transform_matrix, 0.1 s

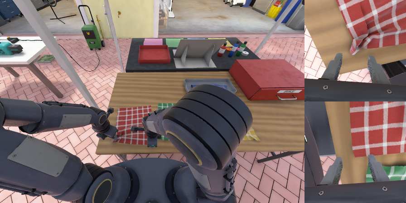R 267 1 53, 0 1 -100, 100 0 0, 49. L 285 234 72, 0 0 -100, -34 -94 0, 48. Base. Head 0 52. Camera 47 1 693, 62 0 -78, 0 -100 0
right matrix: -0.003 1.000 0.000 0.267 1.000 0.003 0.005 0.001 0.005 0.000 -1.000 0.053; gripper: 0.049
left matrix: 0.940 -0.340 0.003 0.285 -0.340 -0.940 -0.002 0.234 0.003 0.001 -1.000 0.072; gripper: 0.048
base: 0.000 0.000 0.000
head: -0.001 0.900

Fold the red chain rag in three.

right matrix: -0.003 1.000 0.000 0.276 1.000 0.003 0.004 0.002 0.004 0.000 -1.000 0.070; gripper: 0.053
left matrix: 0.980 -0.197 0.002 0.295 -0.197 -0.980 -0.002 0.233 0.003 0.002 -1.000 0.089; gripper: 0.052
